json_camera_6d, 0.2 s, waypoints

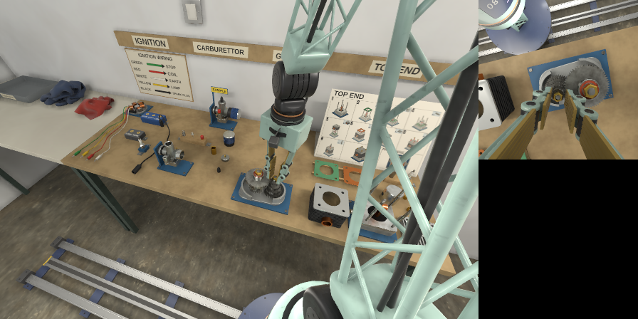R 128 52 713, 0 70 71, -78 -45 44, 27. Base. Camera 669, 0 -70 -71
{"arm": {"position": [0.128, 0.052, 0.713], "rotation": [-0.629, 0.553, -0.546, -0.777, -0.446, 0.444], "gripper": 0.027}, "base": [0.000, 0.000, 0.000]}

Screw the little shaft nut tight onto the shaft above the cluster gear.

{"arm": {"position": [0.128, 0.052, 0.713], "rotation": [-0.631, 0.552, -0.545, -0.776, -0.447, 0.445], "gripper": 0.000}, "base": [0.000, 0.000, 0.000]}
